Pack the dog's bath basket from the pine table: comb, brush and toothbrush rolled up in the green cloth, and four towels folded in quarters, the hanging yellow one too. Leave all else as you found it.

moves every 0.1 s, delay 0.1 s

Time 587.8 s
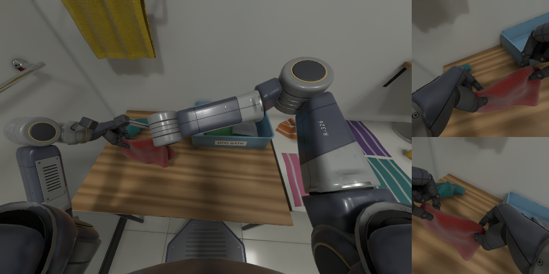C552 R458604325466594495498504600000t516536623i517559624m507545563r490543556l478542551e551541317 L426606325535594497499497400002t515466625i516443626m507455565r490458558l478459552e405616250 E500552

R487523489498497500500e486516501 L487524488497499500500l500500501
R492523498498498500500e491516501 L492523497498500500500
R495522506e495514501 L494521506498500501500i501509497m500501501
R497520514499499500500e499512501 L496520514t500490497
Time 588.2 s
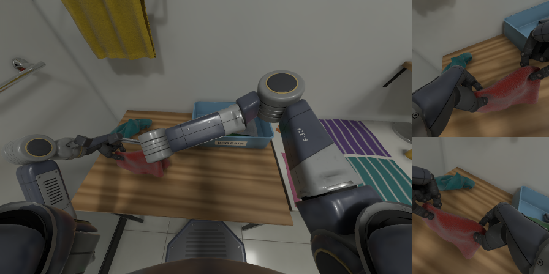C552 R451615320466594491495507600000t516536623i517558624m507545563r490543556l478542551e544548317 L420617320535594494500494400002t515467625i516444626m507455565r490458558l478459553e412621243 E500552

R497520518498499500500e500514501 L498520518499501500500l501500500
R498520520e501514501 L498520520499501500500t501490497
R499518520499500501500e502513501 L498518520499500500500
R500517519e502511501 L499517519499500500500t501488497i502510497
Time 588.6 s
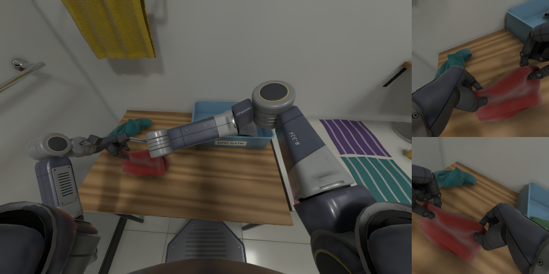C552 R449624327467594489494509599000t516536623i517558624m507545563r490543556l478542551e543554317 L418627327534593491499491400002t515467625i516444626m507456566r490458559l478459553e413621245 E500552

R500516518499499500500e500509500 L499516518499500501500t501487496i502511496m500499499r500499499l500500499
R499515517 L500515517499500501500t501488497i502510497m500499498r500499498
R499514517499500500500 L500514517499501500500t500490497i501508497m500500499r500500499
R500513516498500500500 L500513516499501500500l501500500e494493509
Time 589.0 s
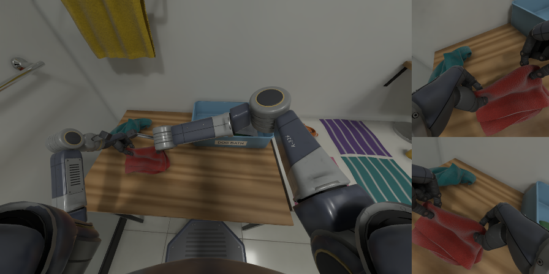C552 R449631336467593487493511599000t516536623i517558624m507545563r490543556l478542551e543558317 L417634336534593489499489401002t515466625i516444626m507455565r490457558l478459552e411620249 E500552

R500512515 L500512515499500500500m500500501r500500501l501500501
R500512512499499501500 L500511513499500500500r500500501
R501511511498499501500 L500510511498500500500
R501509510498499500500 L500509510498501501500
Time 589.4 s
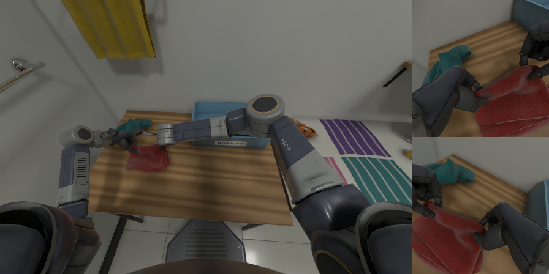C552 R448638343467593485492514599000t516536623i517558624m507545563r490543556l478542551e542563317 L417640342534593486498486401002t515466625i516443626m507455565r490458558l479459553e409618253 E500552

R501507508498500500500 L501508508499501501500
R501504504 L501504504
L501500500500500500500
hold
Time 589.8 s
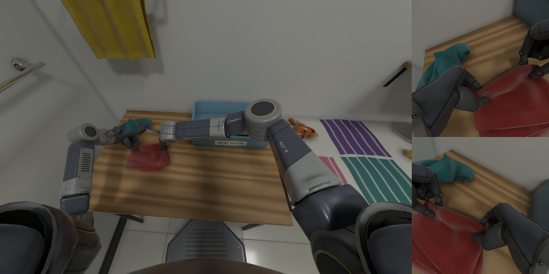C552 R448642346467592481492517598000t516536623i517558624m507545563r490543556l478542551e542566316 L417644346534593484497484401002t515466625i516443626m507455565r490458558l479459553e408617256 E500552

hold
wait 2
R501500500
R501502501
R502502501
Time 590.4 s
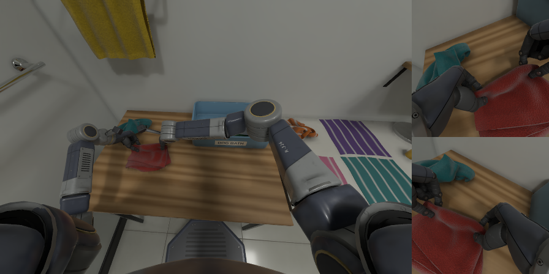C552 R448642347467592482492516598000t516536623i517558624m507545563r490543556l478542551e542566317 L417644346534593484497484401002t515466625i516443626m507455565r490458558l479459553e408617256 E500552

R502501500
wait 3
Lt500492498i501508498m500500502r500501501l500500501
L501499500t500495499i501504499m500499503r500502503l501502502
R501499500t500508498i501493498m500500501r500500501l501499501 Lt500501499i500498499m499501506r500501503l501501505
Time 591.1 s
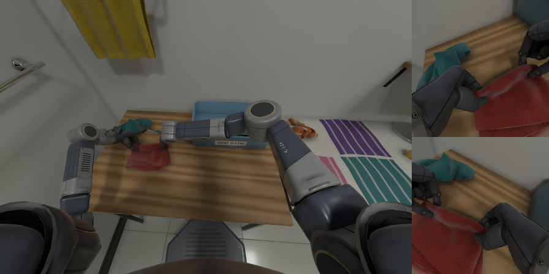C552 R449642347467592482492516598000t516536623i517558624m507545563r490543556l478542551e542566317 L417644346534593484497484401002t515466625i516443626m507455566r490458559l479459553e408617256 E500552

Rt500502500i500498500m500499505r500497503l501498503 L501499500t500501499i500496499m499500504l500501505
Rt499496501i499503501m499499510r500498505l500499505 Lt500501499r500500502
Rt499495501i499503501m500499506r500498508l501498507 Lm500500502r500500502
Rt499490500i498508500m500500503l500499505 L501499500t500504500i499496499r500500502l500500501
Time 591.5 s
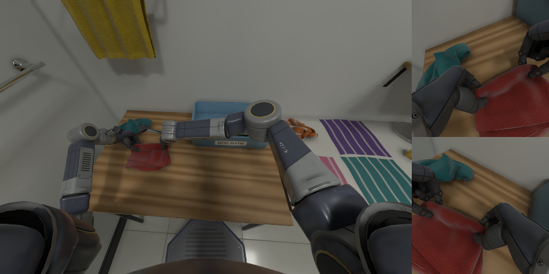C552 R449642347467592482492517598002t516535624i516560625m507543568r490541559l478540554e542566317 L417643346534593484497484401005t515467624i516439626m506455571r490459562l479461558e408617256 E500552

R501500500t500491500i499508500m500500502r500500504l501499503 Lt500505500i499495499r500500502
Rt500493500i500505500r500500502 Lm500501501r500500502
Rt500499500i500501500m500500502l500500501 Lt500504500i500497500
R501498499t500499500i500501500m500500502 Lt500502500i500498501m500501501
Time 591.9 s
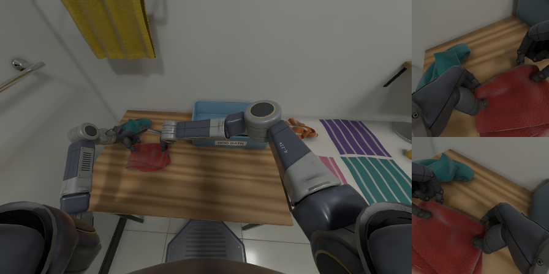C552 R449643347467592482492516598016t515525624i515569626m506543572r490540565l479539559e542566316 L417643346534593484497484401012t515472624i515434625m506456573r490459565l478461559e408617256 E500552

L500498500t500503500i500497501
R501498500t500496500i500504500 Lt500503500i500497500
R501498500t500499500i500501500 L501498500t500502500i500499500
Rt500494500i500505500 L501498499t500505500i500496500
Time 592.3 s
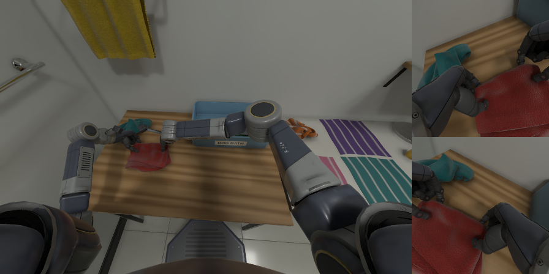C552 R449642348467592482492517598018t515524624i515570626m507543574r490540566l478539560e542566317 L417643347534593484497484401016t515475624i515431625m506457574r490459565l478461559e407616257 E500552

R501498499t500499500i500501500 L501497499t500502500i499498500
R501498500t500493500i500507500 L500497500t500506500i499494500
R501498500t500495500 Li500495500
hold
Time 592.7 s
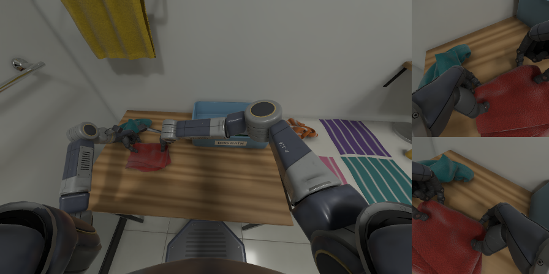C552 R449642348467592482492517598024t515520624i515574626m507543574r490540566l478539560e542566317 L416642347534593484497484401022t515479624i515427625m506457574r490459565l478461559e407616257 E500552

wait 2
R501499499
R501498499 L501498499t501501500
R504488498502497499500e502490502 L499490499502499501500
R508474497504493497500e509480503 L495478498505498502500t500501500i500499500
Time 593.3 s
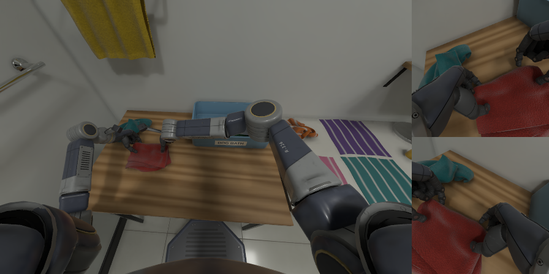C552 R449641348467592482492516598030t515516624i515579626m506543574r490540566l478539560e542566317 L416642347534593484497484401027t515482624i515423625m506457574r490459565l478461559e407616257 E500552

R509471495506490496500e509478503 L493473497506498502500
R507476494506490496500 L493474497506498502500
R504486493505489497500 L494479498506498503500
R501493494505486498500 L493481499505499503500t500501500
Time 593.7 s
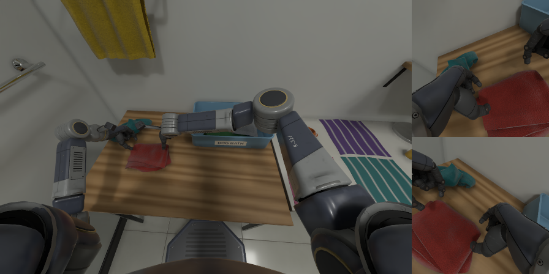C552 R452631347474595485480510598030t515515624i515579626m506543574r490540566l478539560e546557318 L413633347532595492500492400028t515483624i515423625m506457574r490459565l478461559e406616256 E500552

R500499493505484499500 L494484499505499503500
R501500492505484499500i500499500 L494484499505499504500
R501500490505484499500e505497500 L494484498505499504500
R500499490504484499500 L493484498505499503500t500501500i500499500
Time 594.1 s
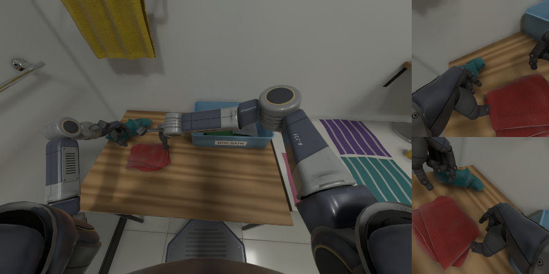C552 R452630344479597487459503591030t515515624i515579626m506543574r490540566l478539560e550556318 L410625347527596500502500400029t515484624i515423625m506457574r490459565l478461559e405615254 E500552

R500499490504484499500 L493486499504499503500
R500500488505484499500 L493487499504499504500e494496498
R501501487505484499500 L494487499505499504500
R501501488505484498500t500501500 L494487499505499503500
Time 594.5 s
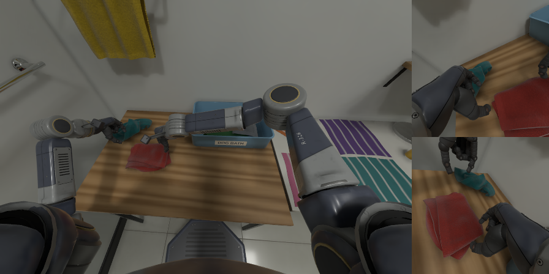C552 R452630339484598490438498578030t515515624i515578626m506543574r490540566l478539560e552555318 L407619347521597507503506400030t515484624i515422625m506457574r490459565l478461559e403614253 E500552

R501502487504484498500e501498500 L494488499505499503500
R500502485504484499500e501497500 L494489499505499504500
R500502484505484499500 L493491500505499504500
R501503484505484499500 L493492500504499503500t500501500i500499500
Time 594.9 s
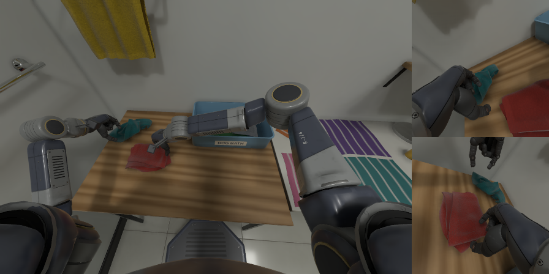C552 R452631334489599493420495560030t515516624i515578626m506543574r490540566l478539560e553554318 L403615347516598515504514401030t515485624i515422625m506457574r490459565l478461559e403614252 E500552

R501504484504484499500 L494493499504499503500
R500505483504484499500 L494494499505499504500
R500505481505484499500e498500500 L494496500505499504500
R500505480505485499500e497499500 L494497500505499503500
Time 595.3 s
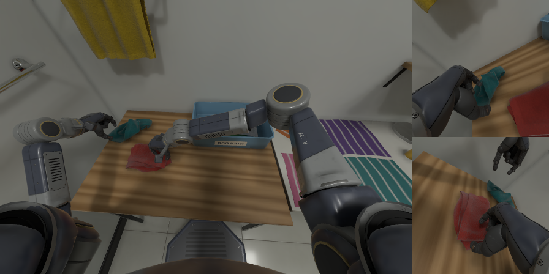C552 R452633328492600498408493539030t515516624i515578626m506543574r490540566l478539560e554555318 L400612348511597522505521402031t515485624i515421625m506457574r490459565l478461559e404615250 E500552

R500503486503489499500 L496498499503500502500
R501502494
hold
hold
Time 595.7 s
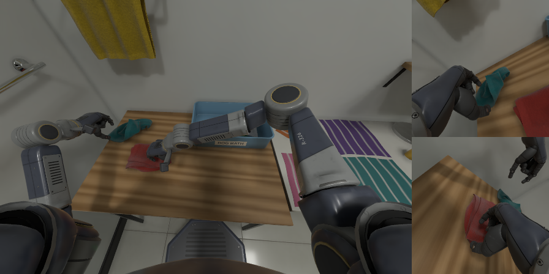C552 R452635322493600502403493523030t515516624i515578626m506543574r490540566l478539560e553555318 L398611348508596526505526403031t515485624i515421625m506457574r490459565l478461559e405616249 E500552

hold
hold
R499506501501499502500t500501500i500499500
R497513504501497504500
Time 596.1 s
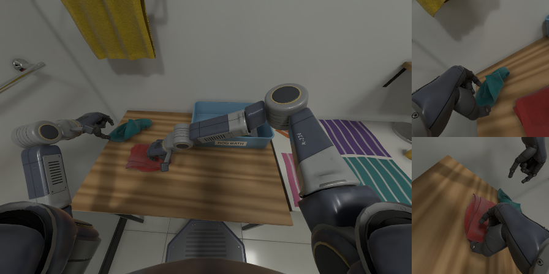C552 R452635323493600502403492523030t515516624i515578626m506543574r490540566l478539560e553555318 L398611348508596526505526403031t515485624i515421625m506457574r490459565l478461559e405616249 E500552

R498514504501497504500t500505499i500494499m500500499r500500499l501500499 L501499500
R500511503501497504500t500501500i500499500m499500500r500501500l501500500
R501509501501498503500
R500508499m500500501r500500501
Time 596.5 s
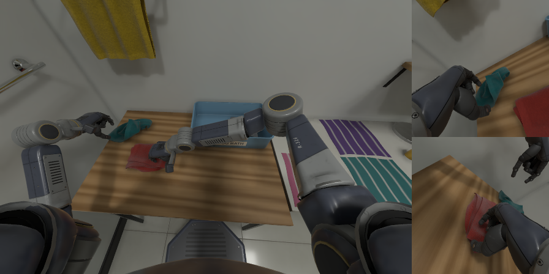C552 R451641325487599502403487518026t515518624i515575625m506543574r490540566l479539559e554562318 L398611348508596526505525403031t515485624i515421625m506457574r490459565l478461559e405616249 E500552

R500506499
R501503499
R501501499
R501500499
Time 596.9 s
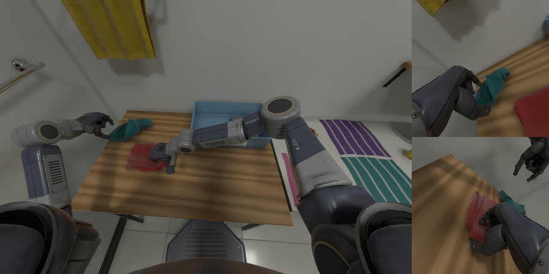C552 R451644325486599502403486518027t515517624i515576626m506543575r490540566l479539560e554564318 L398611348508596526505526403031t515485624i515421625m506457574r490459565l478461559e405616249 E500552

hold
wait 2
R500499499500500501500t500503500i500497500m500500499r500500499
R499499499501500502500t501507499i501492499m500500498r500500498l500500498e500501500
R499500499501500503500t500501500i500498500m500501500r500500499l499500500e500501500
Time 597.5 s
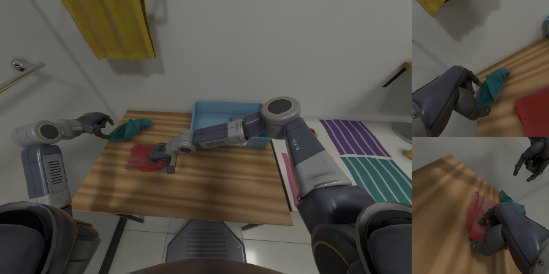C552 R450644325485599502403485518025t515519624i515575626m506543574r490540566l479539560e554565318 L398611348508596526505525403031t515485624i515421625m506457574r490459565l478461559e405616249 E500552

R498500499500500503500t500505499i500495499m500500499l500500499
R498499500500500503500t500508499i500492498m500500497r500501498l500501498
R499499499501500503500t501511499i501489498r500500497l501501497
R499499499501500503500t501509499m500500497r500500497
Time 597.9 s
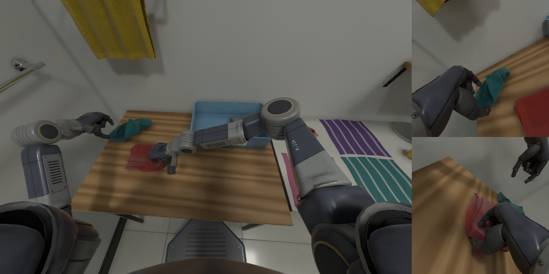C552 R449644325481598503404481518013t515526623i516566624m506543571r490541564l479540557e555565318 L398611348508596526505525403031t515485624i515421625m506457574r490459565l478461559e405616249 E500552

R499500499501500503500t500507499i500494499m500500497r500500497l501501498
R498500499501500503500t500506499i500495499m500500497r500500497l500500498
R498499499500500503500i500495499m500500497l500500498
R499499499500500503500t500504499m500500497r500500497l500500498
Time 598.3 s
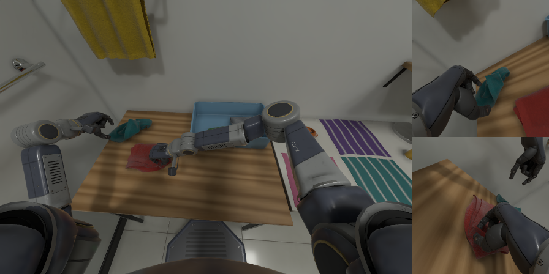C552 R448644325477597504404476518001t516535622i516558623m506543567r490540560l479540555e556568318 L398611348508596526505526403031t515485624i515421625m506457574r490459565l478461559e405616249 E500552

R499500499501500503500i500496500m500500497l500501498
R498499498501500503500t500504500r500501498l500501498
R499499499t500504499i501496499m500501498l500501498
R500499499500500501500t500505499i501495499r499501499
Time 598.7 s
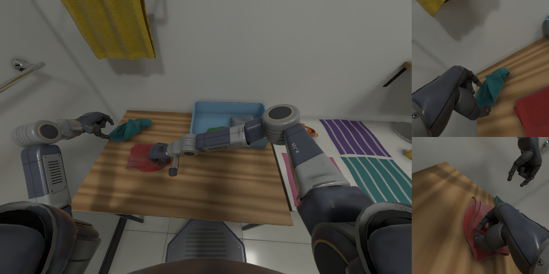C552 R447643325473596505405473517000t516537622i516556623m507543564r490541558l478541552e557570317 L398611348508596526505525403031t515485624i515421625m506457574r490459565l478461559e405616249 E500552

R500499499500500501500t500505499m500501499r499501499
Rm500501499
Rt500506498i501494498r500501499
Rt500507498r500501499
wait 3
Ri501493498r500501500
hold
hold
Rt500507498
